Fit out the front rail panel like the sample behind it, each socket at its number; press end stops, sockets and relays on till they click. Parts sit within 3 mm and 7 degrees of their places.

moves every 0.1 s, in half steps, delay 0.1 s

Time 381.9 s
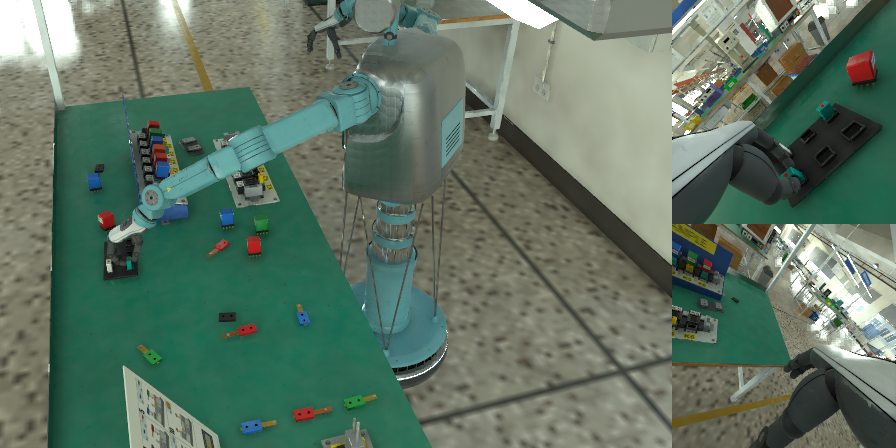C537 R494733817500600500411500546096t515489623i521604624m504605625e580709829 L367794601500600500597500525011t515467624i521441625m504440625e453710603

L500500500500500500500t501488496i500508497m500505498
Lt501487496i500508497
Li499509497
L500488500
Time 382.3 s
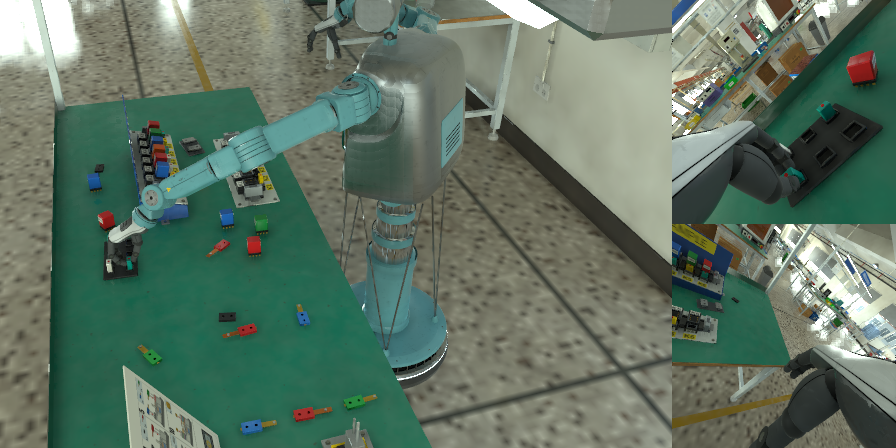C537 R494733817500600500411500546096t515489623i521604624m504605625e580709829 L367794601500600500597500525007t515465624i521443625m504442625e453710603

L500468500
L502440506
L507416512
L516400530e534458460
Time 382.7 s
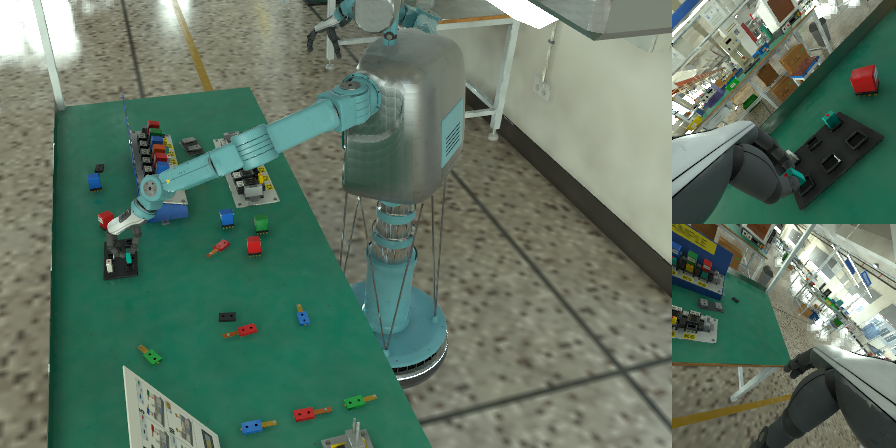C537 R494733817500600500411500546096t515489623i521604624m504605625e580709829 L367783602500600500597500525007t515465624i520443625m504442625e456704598

L524394553e535464463
L534400573500500500500e531478469
L541412587e521482477
L548426600
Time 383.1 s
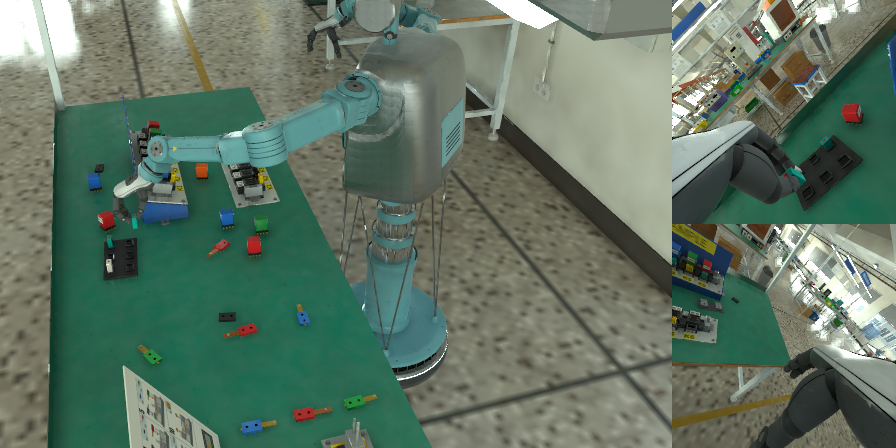C537 R494733817500600500411500546096t515489623i521604624m504605625e580709829 L372764613499600500597501525007t515465624i520443625m504442625e462699593

L549438610499498498500
L553448613
L554458616
L555468618
